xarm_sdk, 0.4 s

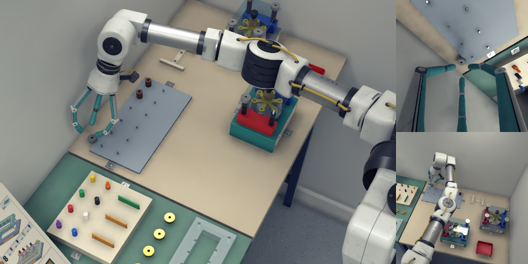R 797 7 50, 13 32 -94, -45 86 23, 36, tips 0 -25 199, 21 12 199, -21 12 199. Base. Camera 48 793 1439, 29 -53 -80, -85 -52 4
arm.set_servo_cartesian([796.9, 6.8, 49.8, 166.4, 14.9, -156.0])
arm.set_gripper_position(177)
arm.move_thumb(0.0, -24.7, 199.4)
arm.move_index(21.2, 12.4, 199.2)
arm.move_middle(-21.1, 12.4, 199.4)
base.move(0.0, 0.0, 0.0)

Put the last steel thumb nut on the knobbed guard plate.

arm.set_servo_cartesian([795.9, 6.8, 44.5, 165.6, 14.6, -158.2])
arm.set_gripper_position(116)
arm.move_thumb(0.0, -17.7, 197.4)
arm.move_index(13.2, 7.4, 197.2)
arm.move_middle(-12.1, 7.4, 197.3)
base.move(0.0, 0.1, 0.0)
